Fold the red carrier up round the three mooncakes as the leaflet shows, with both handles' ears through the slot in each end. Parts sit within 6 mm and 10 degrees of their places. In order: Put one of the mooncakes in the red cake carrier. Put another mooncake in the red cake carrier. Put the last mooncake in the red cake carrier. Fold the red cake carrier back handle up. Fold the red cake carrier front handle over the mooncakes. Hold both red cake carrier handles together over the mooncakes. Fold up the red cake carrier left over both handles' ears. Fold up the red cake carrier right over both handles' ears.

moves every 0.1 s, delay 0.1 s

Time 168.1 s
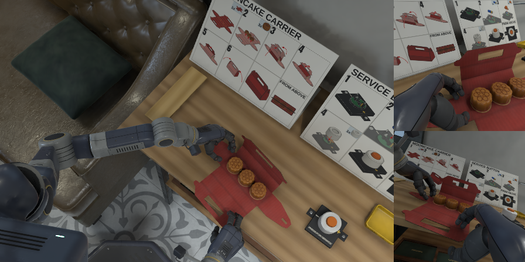C568 R523821307505581559569455557046t515516624i523577626m506577625r490540566l478539559e523776188 L524818360543583464425511435032t515477624i524430625m507429625r490460566l478460560e404785350

R505488504
R503484502
R504482502499500501500
R506480504497500503500t500501500
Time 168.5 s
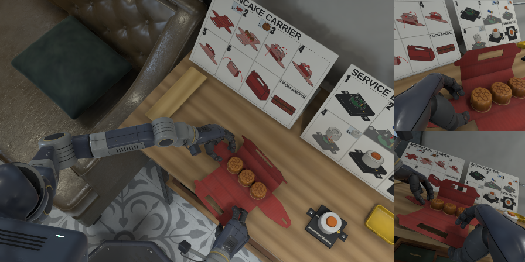C568 R525817309504581559569455557047t515515624i523577626m506577625r490540566l478539559e526774190 L523818360543583464425511435032t516476625i524430625m507429625r490460566l478460560e404785350

R507479506496500505500
R509478507495500507500e530473517
R511478509492500509500t500502500e536464522
R513479511490500511500e535457526
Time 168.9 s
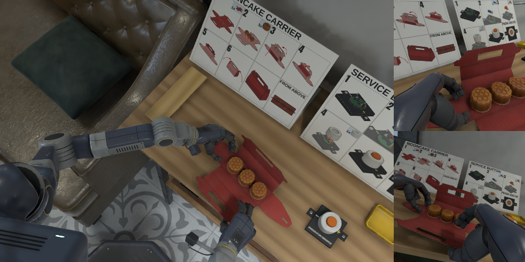C568 R528808311498584554572464559047t515515624i523577626m506577625r490540566l478539559e536765194 L523818360543583464425511435032t516476625i524430625m507429625r490460566l478460560e404785350

R515481513490500512500e532451527
R517483514490500512500t500501500i500495500m500495500
R518485515489500513500t501500500
R519487516489500513500t501500500i500495500m500495500
